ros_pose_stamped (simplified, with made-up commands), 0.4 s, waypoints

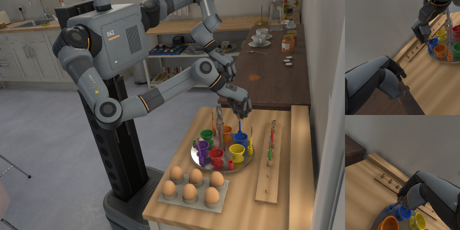R 607 35 118, 9 6 -99, 96 25 10, 0, tips 17 39 123, 24 50 125, 6 52 124, -14 43 56. L 460 198 162, 0 -1 -100, -100 0 0, 23, tips 17 -27 123, 25 -66 125, 6 -66 124, -13 -41 67. Base. Camera 971 -782 655, -56 66 -50, 81 57 -14
right_pose: {position: {x: 0.6067, y: 0.0353, z: 0.1180}, orientation: {x: 0.611, y: 0.790, z: 0.052, w: 0.015}}
right_gripper: {position: 0.0000}
right_thumb: {thumb_x: 0.0170, thumb_y: 0.0388, thumb_z: 0.1230}
right_index: {index_x: 0.0238, index_y: 0.0503, index_z: 0.1245}
right_middle: {middle_x: 0.0056, middle_y: 0.0522, middle_z: 0.1240}
right_ring: {ring_x: -0.0136, ring_y: 0.0430, ring_z: 0.0562}
left_pose: {position: {x: 0.4603, y: 0.1979, z: 0.1620}, orientation: {x: 0.705, y: -0.709, z: 0.004, w: 0.002}}
left_gripper: {position: 0.0226}
left_thumb: {thumb_x: 0.0172, thumb_y: -0.0272, thumb_z: 0.1233}
left_index: {index_x: 0.0253, index_y: -0.0665, index_z: 0.1246}
left_middle: {middle_x: 0.0056, middle_y: -0.0660, middle_z: 0.1241}
left_ring: {ring_x: -0.0131, ring_y: -0.0405, ring_z: 0.0666}
base: {forward: 0.0000, left: 0.0000, turn_left: 0.000}

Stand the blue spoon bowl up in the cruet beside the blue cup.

right_pose: {position: {x: 0.6061, y: 0.0361, z: 0.1163}, orientation: {x: 0.611, y: 0.790, z: 0.053, w: 0.014}}
right_gripper: {position: 0.0014}
right_thumb: {thumb_x: 0.0170, thumb_y: 0.0359, thumb_z: 0.1233}
right_index: {index_x: 0.0238, index_y: 0.0538, index_z: 0.1248}
right_middle: {middle_x: 0.0056, middle_y: 0.0557, middle_z: 0.1244}
right_ring: {ring_x: -0.0134, ring_y: 0.0425, ring_z: 0.0566}
left_pose: {position: {x: 0.4604, y: 0.1980, z: 0.1619}, orientation: {x: 0.705, y: -0.709, z: 0.004, w: 0.002}}
left_thumb: {thumb_x: 0.0173, thumb_y: -0.0271, thumb_z: 0.1233}
left_index: {index_x: 0.0252, index_y: -0.0665, index_z: 0.1245}
left_middle: {middle_x: 0.0056, middle_y: -0.0661, middle_z: 0.1241}
left_ring: {ring_x: -0.0132, ring_y: -0.0405, ring_z: 0.0660}
